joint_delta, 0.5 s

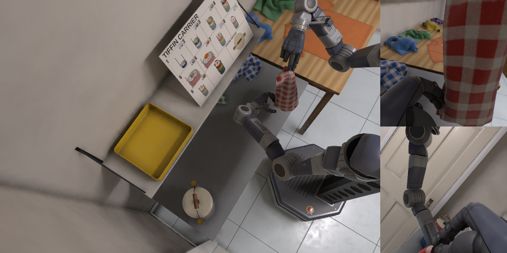R joints 18 41 -15 89 93 -114 -57, 412 -73 458, -14 51 -85, -22 82 52, 0, tips 14 40 125, 25 47 125, 7 52 126, -10 43 56, -22 42 51. L joints 13 33 -47 49 82 -75 -40, 415 -35 157, -62 -33 -71, -47 88 0, 45, tips 15 -17 124, 24 -77 125, 6 -77 125, -10 -40 66, -22 -39 60. Torso joints 792. Base. Camera 296 580 1484, 29 -21 -93, -82 -56 -13

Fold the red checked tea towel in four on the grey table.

R500500500500500500500501t504525489i496491496m498488494r500500500l500500500 L508489497516492499505501t500500500i500500500m500500500r500499500l500500499 B500500500
